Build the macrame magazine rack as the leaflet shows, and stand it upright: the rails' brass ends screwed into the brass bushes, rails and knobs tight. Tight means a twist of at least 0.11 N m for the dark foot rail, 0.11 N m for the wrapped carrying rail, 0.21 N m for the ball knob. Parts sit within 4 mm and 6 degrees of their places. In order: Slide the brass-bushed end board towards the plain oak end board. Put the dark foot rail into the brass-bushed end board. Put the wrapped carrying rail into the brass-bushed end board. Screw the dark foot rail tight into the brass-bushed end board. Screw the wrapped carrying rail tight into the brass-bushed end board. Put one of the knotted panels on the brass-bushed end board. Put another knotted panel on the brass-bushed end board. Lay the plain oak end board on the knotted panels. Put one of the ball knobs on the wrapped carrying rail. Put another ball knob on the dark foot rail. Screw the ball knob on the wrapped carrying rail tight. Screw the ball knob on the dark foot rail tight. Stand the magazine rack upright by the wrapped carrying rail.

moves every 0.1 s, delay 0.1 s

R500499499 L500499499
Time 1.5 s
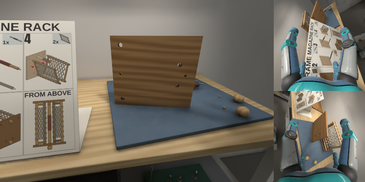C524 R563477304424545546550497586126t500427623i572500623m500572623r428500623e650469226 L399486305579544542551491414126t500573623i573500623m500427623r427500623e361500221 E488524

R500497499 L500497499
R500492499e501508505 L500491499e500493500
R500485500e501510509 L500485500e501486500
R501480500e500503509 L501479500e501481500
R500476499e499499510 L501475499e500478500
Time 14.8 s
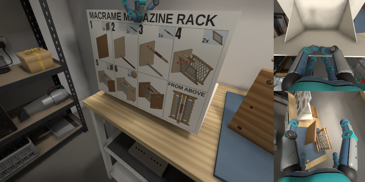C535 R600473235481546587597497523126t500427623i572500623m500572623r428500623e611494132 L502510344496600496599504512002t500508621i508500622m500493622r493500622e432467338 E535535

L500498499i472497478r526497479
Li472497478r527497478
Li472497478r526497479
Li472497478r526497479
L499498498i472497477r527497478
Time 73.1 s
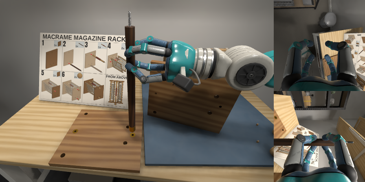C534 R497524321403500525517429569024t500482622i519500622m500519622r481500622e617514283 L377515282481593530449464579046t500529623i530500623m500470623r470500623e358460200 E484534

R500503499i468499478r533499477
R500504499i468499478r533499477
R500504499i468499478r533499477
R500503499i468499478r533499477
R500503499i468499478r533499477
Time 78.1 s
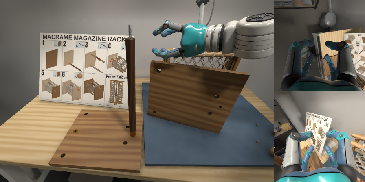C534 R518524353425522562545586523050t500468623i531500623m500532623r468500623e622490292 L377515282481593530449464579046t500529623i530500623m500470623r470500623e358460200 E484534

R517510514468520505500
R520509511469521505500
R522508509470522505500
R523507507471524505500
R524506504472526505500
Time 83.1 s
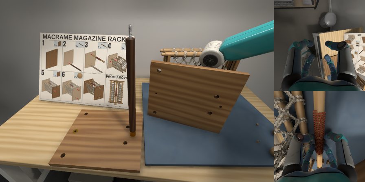C534 R560585367501596527428520433032t500478622i523500622m500523622r478500622e599494306 L377515282481593530449464579046t500529623i530500623m500470623r470500623e358460200 E484534

R499473494
R499462491e516474500
R500457487e519469498
R500449486
R498444485
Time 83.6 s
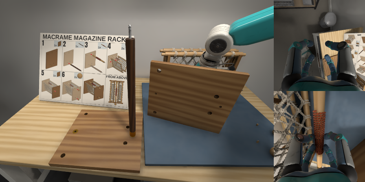C534 R560570364501596527428520434032t500478622i523500622m500523622r478500622e606484305 L377515282481593530449464579046t500529623i530500623m500470623r470500623e357460200 E484534

R490442488502497500500
R482444492504492500500
R471448497507488499500
R464452501509485498500
R459454502511483497500
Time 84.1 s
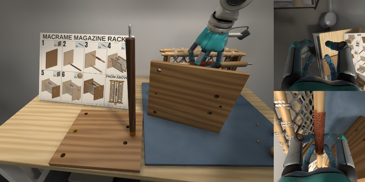C534 R552541359499594534435525428032t500478622i523500622m500523622r478500622e612469304 L377515282481593530449464579046t500529623i530500623m500470623r470500623e357460200 E484534

R457455501512482496500e483483509
R456457500514482496500e479484510
R454461499515481496500e477486510
R450466498516479496500e475489510
R449472498517479496500
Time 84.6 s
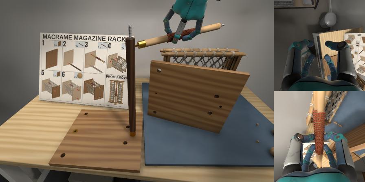C534 R529518360490584553464547419032t500478622i523500622m500523622r478500622e601461309 L377515282481593530449464579046t500529623i530500623m500470623r470500623e358460200 E484534

R447478497518479495500
R445483495519478496500
R444488492518478496500
R443492489518479496500
R443495485518479497500
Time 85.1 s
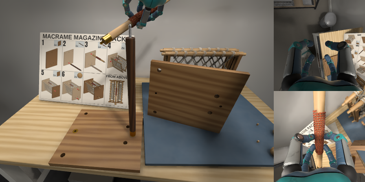C534 R499507358471565571501574433032t500478622i523500622m500523622r478500622e585459314 L377515282481593530449464579046t500529623i530500623m500470623r470500623e358460200 E484534

R443499481518478497500
R445503478518479497500
R447506475519479496500
R452510473520480496500
R456514472521481496500
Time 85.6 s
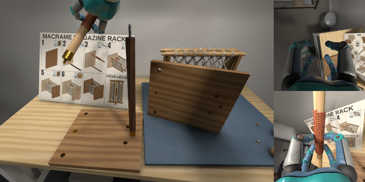C534 R467507348446543573527590467032t500478622i523500622m500523622r478500622e566465316 L377515282481593530449464579046t500529623i530500623m500470623r470500623e358460200 E484534

R463521473522483495500
R470528474524485494500
R481537478525489494500e474531491
R491544481525492494500e478535489
R499547482524494494500e484536488
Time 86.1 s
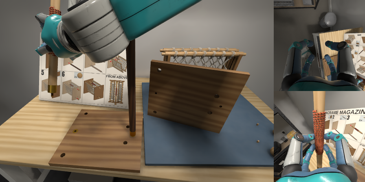C534 R448521335429519567541590517032t500478622i523500622m500523622r478500622e550478313 L377515282481593530449464579046t500529623i530500623m500470623r470500623e358460200 E484534

R503547480523495494500
R503541480518495496500
R502533483512496498500
R502525488508498499500
R501519492504499499500
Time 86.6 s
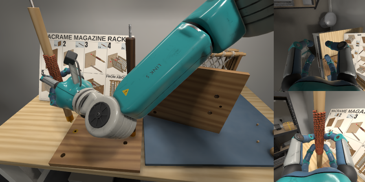C534 R448544325423501564544573552032t500478622i523500622m500523622r478500622e542497306 L377515282481593530449464579046t500529623i530500623m500470623r470500623e358460200 E484534

R501510497
hold
R500498499500500500500
R500498499
hold
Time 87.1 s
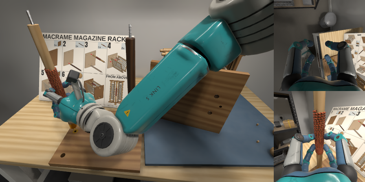C534 R448550323423500563545571555032t500478622i523500622m500523622r478500622e541501304 L377515282481593530449464579046t500529623i530500623m500470623r470500623e358460200 E484534

R501501500
R501503500501500501500
R500504499
R500503499
R501503500
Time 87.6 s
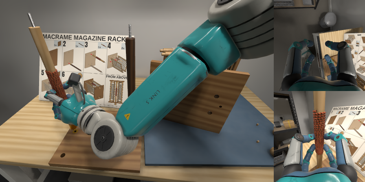C534 R448552323423499563544571555032t500478622i523500622m500523622r478500622e541503303 L377515282481593530449464579046t500529623i530500623m500470623r470500623e358460200 E484534

R501504500
R500504500t500523487i467501478r533501479
R500503499
R500503499
R500503499
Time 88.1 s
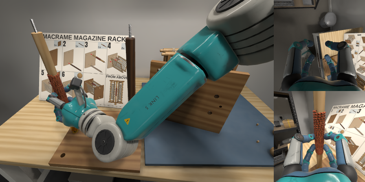C534 R449554324423499563544571555032t500478622i523500622m500523622r478500622e541505301 L377515282481593530449464579046t500529623i530500623m500470623r470500623e358460200 E484534

R500502499
R501502499
hold
hold
Rt500518491i474501485m501473485r526501486
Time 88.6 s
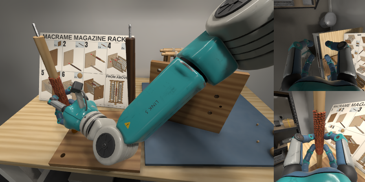C534 R449556324423498563544571555032t500478622i523500622m500523622r478500622e541506301 L377515282481593530449464579046t500529623i530500623m500470623r470500623e358460200 E484534

Rt500506497i490500496m500490496r510500496
Rt500499500i501500500m500501500r499500500
Rt500498500i502500500m500502500r498500500
Rt500498500i502500500m500502500r498500500
Rt500497500i503500500m500503500r497500500
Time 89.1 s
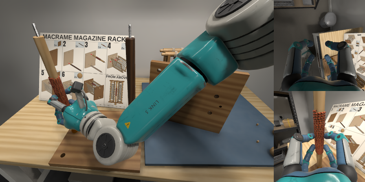C534 R449556324423499563544571555037t500475622i525500622m500525623r476500623e541506301 L377515282481593530449464579046t500529623i530500623m500470623r470500623e358460200 E484534

hold
Rt500498500
hold
Rm500501500r498500500
Rt500499500i501500500m500502500
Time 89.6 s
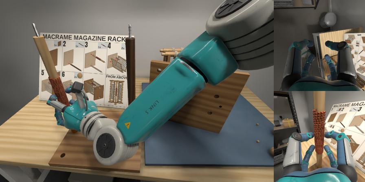C534 R449556324423499563544571555043t500472623i528500622m500528623r473500623e541506301 L377515282481593530449464579046t500529623i530500623m500470623r470500623e358460200 E484534

Rt500498500r498500500
Ri502500500
Rr499500500
Ri501500500
hold
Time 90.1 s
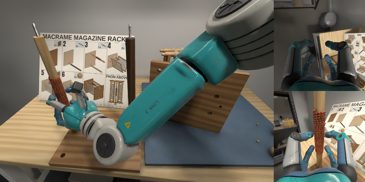C534 R449556324423499563544571555046t500470623i530500622m500530623r471500623e541506301 L377515282481593530449464579046t500529623i530500623m500470623r470500623e358460200 E484534

Ri500500501
hold
hold
R509498492t500501500i497500499m500497499r503500499 L509493504499496495500
R518497485t500505499i491500498m500491498r509500498 L519488510498491490500
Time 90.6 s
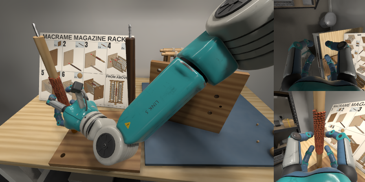C534 R449556324423499563544571555047t500470623i530500623m500530623r470500623e541506301 L377515282481593530449464579046t500529623i530500623m500470623r470500623e358460200 E484534

R523490483497501498500t500501500i497500499m500498500r503500500e514488512 L527485516498488487500
R523482486492503494500t500499501i502500501m500503501r497500501 L532484520497485485500
R520471491486506490500i505500501 L537483524496481483500
R517462495482507487500e510479511 L542484527495479483500e510508546
R517455496480507485500e513446519 L546486529495477485500
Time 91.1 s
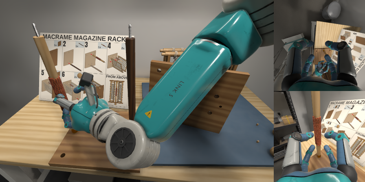C534 R460549317426513566552573544044t500471623i528500623m500528623r472500623e549497308 L393508291499597522425484564046t500529623i530500623m500470623r470500623e359466216 E484534

R519452496479506484500 L548488530494476486500
R519450494479507484500 L548490530494475488500
R521451492479507484500 L548491530493474491500
R524449492479507484500 L550492530493473495500
R525451493478506484500 L550494529492472499500
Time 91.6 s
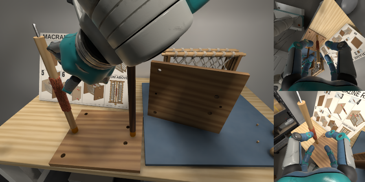C534 R470526314445557561576564509046t500470623i530500623m500530623r471500623e556465315 L419503308514598514403511524046t500529623i530500623m500470623r470500623e371468243 E484534

R525455497478506484500 L548496526492472503500
R525462502478507485500 L545499523492474506500
R524471507478507485500 L538503520493478507500
R523478511478507485500 L529507516494482506500
R521485513479506486500 L518511509497488503500
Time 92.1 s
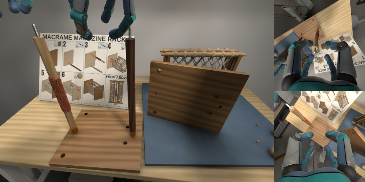C534 R484505313472589536591537479046t500471623i530500623m500530623r470500623e567440311 L443503321503600503403504475046t500529623i530500623m500470623r470500623e394464266 E484534

R519491513481505487500 L510513504499493501500
R516497512484504489500 L504509501
R513501510487504491500
R510508506491503493500
R507511503494501495500
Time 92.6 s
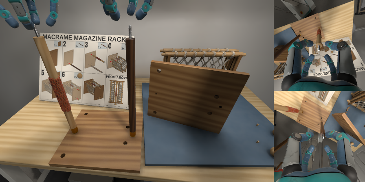C534 R495502319495600506593507463046t500470623i530500623m500530623r470500623e569441312 L449508324500600500407500463046t500529623i530500623m500470623r470500623e401466270 E484534

R503508501
R501502500
hold
L500498499500500501500
hold
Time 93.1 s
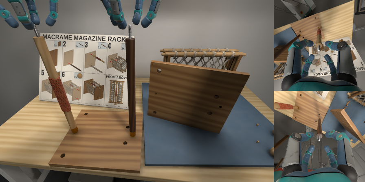C534 R497506320500600500592500462046t500470623i530500623m500530623r470500623e568444313 L449508324500600500407500463046t500529623i530500623m500470623r470500623e401466270 E484534

R500500499t500503500i497500500m500497500r503500500 L500500499500500500500t500497500i497500500m500503500r503500500
R500507499t500507498i491500498m500491498r509500498 L501507499t500494498i492500498m500508498r507500498
R500515498t500502500i497500500m500497500r502500500 L501514499t500498500i497500500m500503500r502500500
R501520498t500507498i490500497m500491497r510500497 L502518499t500494498i492500497m500508497r508500498
R501522499t500498501i502500501m500502501r498500501 L501520499t500488495i484500493m500517493r516500494
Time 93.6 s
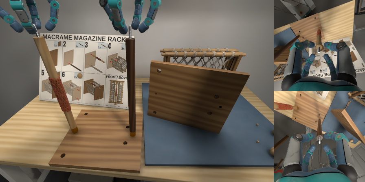C534 R496509320500600501592500462036t500475622i525500622m500524622r476500622e568446313 L449511324500600500407500463037t500525622i525500622m500475622r474500622e401467270 E484534

R500519499 L501517499t500502501i502500501m500498501r499500501
R500514499 L500512499m500492503
R500506499 L500506499i511500504
Li505500502
hold
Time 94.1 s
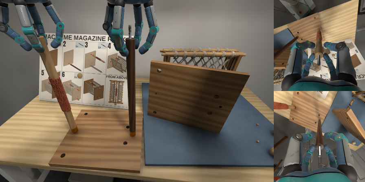C534 R496518320500600500592500462039t500473623i526500623m500526623r474500623e568451314 L449519324500600500407500463037t500526623i525500623m500475623r475500622e401472270 E484534

hold
hold
Rt500505500i496500500m500496500r504500500 Lt500495500i495500500m500504501r503500501
Ri495500500m500495500r505500500 Li494500500r504500501
Rt500506500i495500500m500495500r505500500 Lt500495500i494500500m500505500r505500500
Rt500506500i495500500m500495500r505500500 Lt500495500i494500500m500506500r506500500
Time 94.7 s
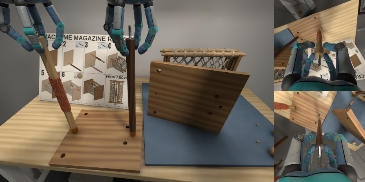C534 R496518320500600500592500462032t500478623i523500623m500523623r477500623e568451314 L449519324500600500407500463033t500523623i523500624m500476624r476500624e401472270 E484534

Rt500505500i495500500m500495500r505500500 Lt500495500i494500500m500506500r506500500
Rt500505500i495500500m500495500r505500500 Lt500495500i494500500m500506500r506500500
Rt500505500i495500500m500495500r506500500 Lt500495500i494500500m500507500r506500500
Rt500505500i495500500m500495500r506500500 Lt500495499i494500499m500507499r506500499
Rt500501500i494500500m500495500r506500500 Lt500499499i498500499m500507499r506500499
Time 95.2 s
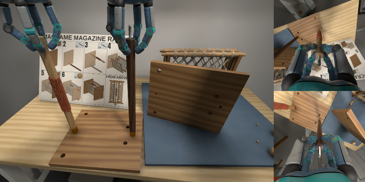C534 R496518320500600501592501462018t500485624i517500624m500516623r484500624e568451314 L449519324500600500407500463018t500516624i516500624m500484624r484500624e401472270 E484534

Rt500502499i498500499m500498499r502500499 Lt500497499i494500498m500505498r505500498
Rt500508496i490500495m500490495r510500495 Lt500491496i486500493m500513493r512500494
Rt500514493i483500490m500483490r517500490 Lt500487494i481500490m500516491r516500491
Rt500517491i478500487m500479487r522500487 L500499498500504500500t500488494
Rr521500487 L500498499500523500500
R501499499500504500500t500515491 L500498499500542500500i483500491
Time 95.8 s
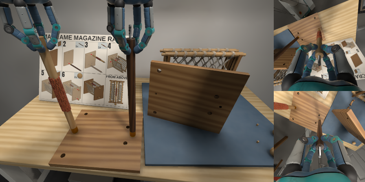C534 R496518320500600500592501462014t500487623i515500623m500514623r487500623e568451314 L449519324500600500405500469015t500515623i515500624m500487623r487500623e401472270 E484534

R501499499500523500500e499495499 L500498499500551500500
R501499499500543500500 L500498499500554500500
R501499499500552500500e498492498 L500498499500555500500
R501499499500553500500 L500498499500554500500
R501499499500554500500 L500498499500554500500t500488494i481501490m500517490r517501491
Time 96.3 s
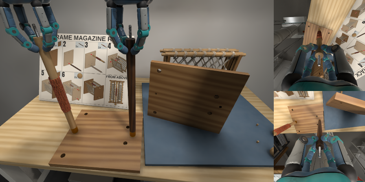C534 R496518321499600501552501415014t500487623i515500623m500514623r487500623e567448314 L449519324500600499421500561015t500515623i515500624m500487624r487500623e401471270 E484534

R501499498500554500500e497493498 L500498499500554500500t500486492i479501487m500519488r519501489
R501499498500554500500 L500498499500555500500t500485492i477501486m501521487r520501488
R501499498499554500500e497493498 L500498499500555500500i477501486r520501488
R501499498499554500500 L500498499501554500500r520501488
R501499498500553500500e496491497 L500498499501554500500m501521487r520501488
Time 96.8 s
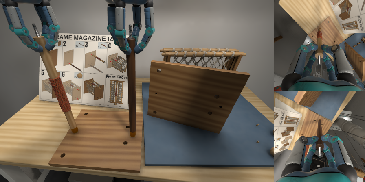C534 R496518321499600501456501410014t500487623i515500623m500514623r487500623e566444313 L449520324500600499510501599014t500514623i515500623m500487623r487500623e401470270 E484534

R500499498500554500500 L500498500500554500500
R500499498500554500500e496491497 L500498500500554500500
R500499498499554500500 L500498500500554500500
R500499498500553500500e496490496 L501498499500554500500
R500499498500553500500 L501498499500555500500t500489494i483501491m501515491r514501492
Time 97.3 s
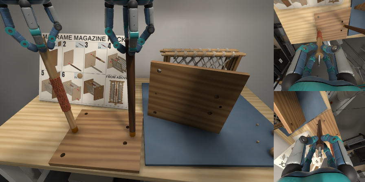C534 R497518321500600501401500490014t500487623i515500623m500514623r487500623e564440311 L449520324500600500590500544014t500514623i514500623m500487623r487500623e400469270 E484534

R500499498500554500500e495489495 L501498499500555500500i483501491m501515491r514501492
R500499498500554501500 L501499499500555500500i483501491m501515491r514501492
R500499498500554501500e494489495 L501498499500555500500i483501491m501515491r515501492
R500499499500553500500 L501498499500554500500t500488494i481501490m501518491r517501491
R500499499500553500500 L501499499500554500500t500489495i483501491m501516492r515501492
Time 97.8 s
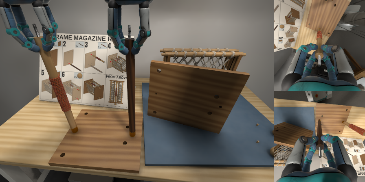C534 R497518320500600501438499579014t500487623i515500623m500515623r487500623e561434309 L449520324500600500584500446015t500514623i515500624m500486623r487500623e400469270 E484534

R500499499500554501500e492488493 L501498498500554500500t500488494i481501490m501518491r517501491
R500499499500554501500 L501498499500554500500t500489494i483501491m501516491r515501492
R500499499500554500500 L501499499500555500500t500488494i481501490m501518490r517501491
R500499499500554500500e489488491 L501499498500554500500t500486492i479501488m501520488r519501489
R500499499500554500500 L501498498500554500500t500489494i483501491m501516491r515501492
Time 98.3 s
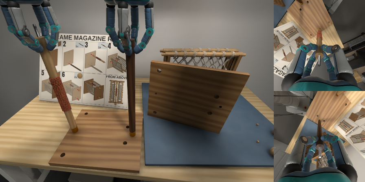C534 R496518320500600501534499594014t500487623i515500623m500514623r487500623e557428305 L449520324500600500499500400015t500514623i514500624m500486623r487500623e400468270 E484534

R500499499500553500500 L501498498500551500500t500488494i481501490m501518490r517501491
R501499500500553500500e487488489 L501499499500532501500t500487492i479501488m501520488r519501489
R501499500500550500500 Lt500485492i478501487m501521487r521501488
R501499499501532500500 L501498498500502500500i478501487m501521487r521501488
L501498499t500489494i483501491m501515491r514501492
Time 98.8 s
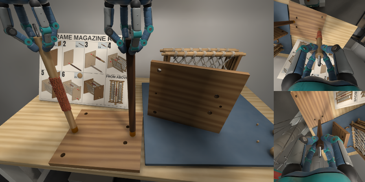C534 R496518321500600501596500528014t500487623i515500623m500514623r487500623e550421300 L449520324500600500444500417014t500514623i514500624m500487623r487500623e400468270 E484534

Li483501491m501515491r514501492
R501499499500500500500 Li483501491m501515492r514501492
Li483501491m501515492r515501492
Rt500514492i478500487m501479488 Li483501491m501515492r515501492
Rm501479488 Li483501491m501515492r515501492
Rm501479488 L501498499i483502491m501515492r515501492
Rm501479488 Li483502491m501515492r515502492
Rm501479488 Li483502491m501515492r515502492
Rm501479488r519500488 Li483502491m501515492r515502492
Rm502479488 Li483502491m501515492r515502492
R501499499500499500500t500507497i488500495m501489495r510500495 Lt500494497i491501496m501508496r508501496
R501499499500498500500t500499500i499500500m500499500r501500500 Lt500499500i499500500m500501500r501500500
R500499499500495500500t500499500i501500500m500501500r499500500 L501498499500499500500t500501500i501500500m500499500r499500500
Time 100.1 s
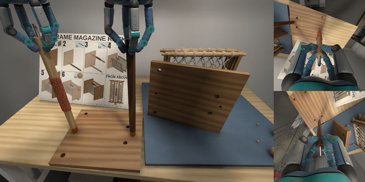C534 R497518320500600501597500525015t500487623i515500623m500515623r487500623e550421299 L449520324500600500444500417015t500515623i515500624m500486623r486500623e400468270 E484534

R500499499500490500500t500498500i503500500m500503500r498500500 L501498499500498500500t500503500i503500500m500497500r498500500
R501499499500478500500t500497499i503500499m500504499r497500499 L501498499500495500500t500504499i504500499m500496499r497500499
R501499499500461500500t500492499i508500499m500508499r492500499 L501499499500490500500t500508499i508500499m500492499r492500499
R500498499500450500500t500493500i506500500m500506500r492500500e511511510 L501499499500478500500t500506500m500493500r492500500
R500499499500446500500 L500499499500461500500r494500500
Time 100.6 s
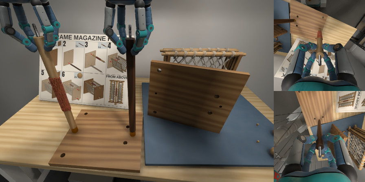C534 R497518320500600501582500557025t500482623i519500623m500519623r483500623e553423301 L449519324500600500451500413025t500520623i519500623m500482623r482500623e401468270 E484534

R500499499500446500500e510512509 L499498499500449500500i502500500
R500499499500446500500t500499500 L500498499500446500500
R500498499500446500500 L500498499500446500500m500499500
R501498499500446500500e508512507 L501499499500446500500
R501498499500446500500 L500499499500446500500
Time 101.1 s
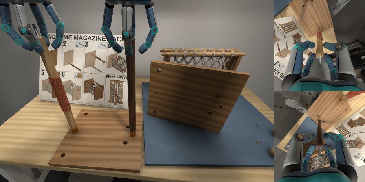C534 R496518320500600501495499600033t500477623i523500623m500523623r477500623e559430307 L449519324500600500536500407034t500524623i524500623m500477623r476500623e401468270 E484534

R500499499500446500500 L500498498500446500500
R500499499501446500500e505511506 L500498499500445500500
R500499500501446500500 L501499499500445500500e500503500
R500498499500446500500e504509504 L500499499501446500500
R500498499500446500500 L500499498500446500500
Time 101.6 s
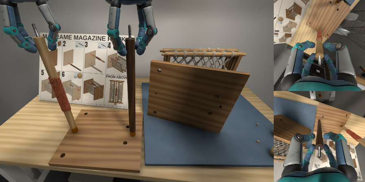C534 R497518321500600501413499549033t500476623i523500623m500523623r477500623e562436310 L449519324500600500598500482034t500524623i524500623m500476623r476500623e401468270 E484534

R500498499501446500500 L500498499500446500500
R501500498500446499500e503509504 L501499499500446500500e500505501
R500499499500446499500 L501498499500446500500
R500499499500445500500 L500499498500445500500
R500499499500445500500e504507502 L500499499500445501500
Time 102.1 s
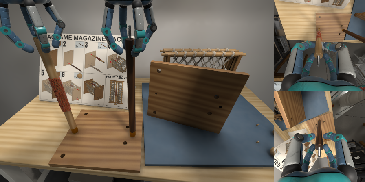C534 R497519321500600501412501452033t500476623i523500623m500523623r477500623e565442312 L449520324501600500568500573034t500524623i524500623m500476623r476500623e401470270 E484534

R501498499500446500500 L500498499500446500500
R500498499501446500500 L500498499500446500500
R500499499501446500500e503507502 L500499499500446500500
R500499499500446500500 L501499499500446500500
R501498499500446500500 L501498499500446500500
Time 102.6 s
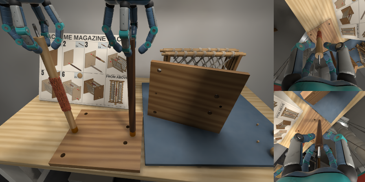C534 R496518321500600501495501400033t500476623i523500623m500523623r477500623e566446313 L449519324500600500473500596034t500524623i524500623m500476623r476500623e401470270 E484534

R501499499500446500500e502507502 L500498499500446500500
R500499499500446500500 L500499499500445500500
R500499499500446500500e501505501 L500499498500445500500
R500499499500446500500 L500498498500446500500
R501498499501458500500 L500498499500446500500
